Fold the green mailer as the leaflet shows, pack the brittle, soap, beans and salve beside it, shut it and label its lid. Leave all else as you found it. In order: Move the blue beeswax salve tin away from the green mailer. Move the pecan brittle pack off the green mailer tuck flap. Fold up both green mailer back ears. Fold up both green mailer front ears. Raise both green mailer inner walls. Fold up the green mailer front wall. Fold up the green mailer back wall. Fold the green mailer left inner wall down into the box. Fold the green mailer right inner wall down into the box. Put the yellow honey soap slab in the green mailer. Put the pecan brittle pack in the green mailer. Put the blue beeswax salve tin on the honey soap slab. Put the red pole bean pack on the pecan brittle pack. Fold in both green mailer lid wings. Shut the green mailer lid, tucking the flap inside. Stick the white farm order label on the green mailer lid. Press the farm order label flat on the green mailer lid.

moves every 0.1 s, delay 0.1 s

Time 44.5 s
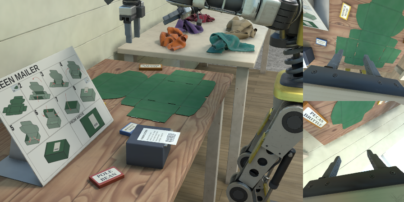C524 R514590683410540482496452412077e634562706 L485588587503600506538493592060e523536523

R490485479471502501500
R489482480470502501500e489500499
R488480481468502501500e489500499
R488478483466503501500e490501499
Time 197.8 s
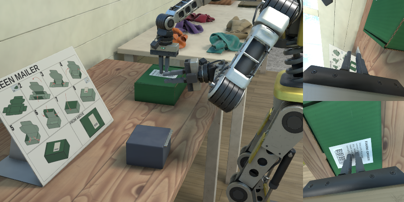C524 R515635626499600500405499530011e570552664 L513620574403517516517599497016e555603494

R500501500
R502494499
R509491497e503488505
R517491495
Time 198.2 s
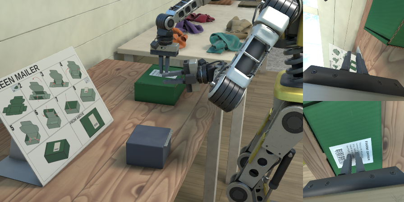C524 R516633626499600500405499530012e570550665 L512621574403517516517598497016e555603494

R521497494
R519502494
R511507496
R504511499
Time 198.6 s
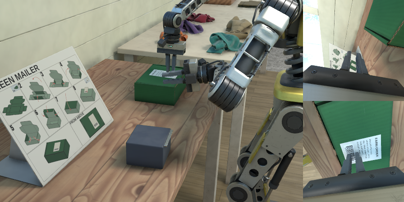C524 R524632623499600500405499530012e572548668 L512621574403517516517599497016e555603494

R501512500
R500510500
R500509500
R500507500
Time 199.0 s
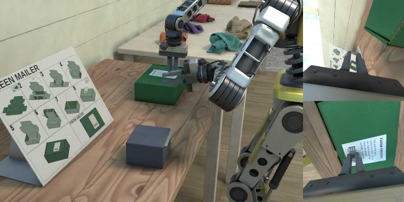C524 R524635623499600500405499530011e572549668 L512620574403517516517599497016e555602494

R500501500
R500493500
R500486500
R501483500
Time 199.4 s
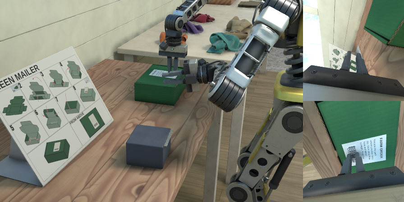C524 R524633623499600500405499530012e572548668 L512621574403517516517598497016e555603494

R501489500e500490499
Re499495498
hold
hold
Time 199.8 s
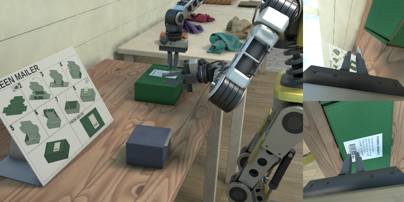C524 R524629623500600500405500530012e572546669 L512621574403517516517598497016e554603494

hold
R500499501500500500540 L500500500500500500540
R502495507500501500540 L500500500500500500540
R504490514500502500533 L500500500500500500529
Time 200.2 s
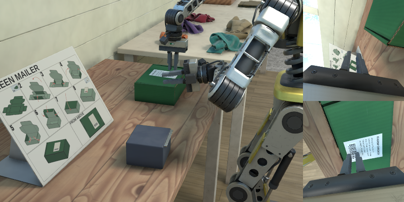C524 R524629623500600500405500530042e573545670 L512621574403517516517599497046e554603494

R508482525500504500500
R511476533500505500500
R512473537500506500500e524480527
R513473538500506500500
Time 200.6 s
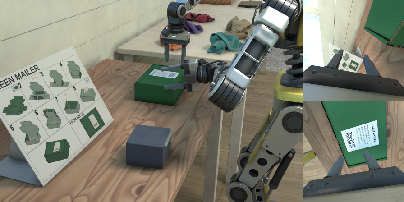C524 R528621635499600500407499536059e581539680 L512621574403517516517599497059e555603494

R512473537500506500500
R512474535500506499500
R509480528500505499500
R506486520
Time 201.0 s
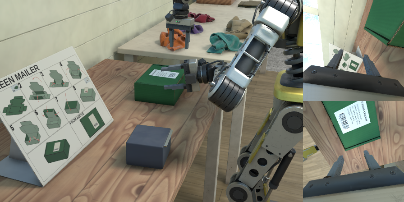C524 R533609650499600500410500544059e592534689 L512621574403517516517599497059e555603494

R503493510501501500500
hold
R500500500
hold
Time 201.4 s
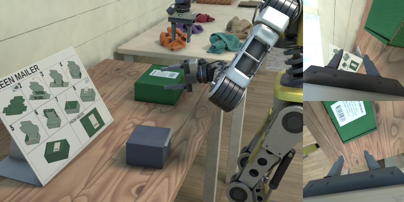C524 R534607654499600501411499546059e594533690 L512621574403517516517599497059e555603494

hold
hold
hold
hold
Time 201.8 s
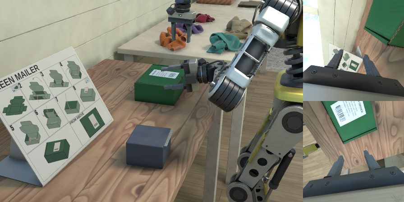C524 R534607654499600501411499546059e594533690 L512621574403517516517599497059e555603494

hold
hold
hold
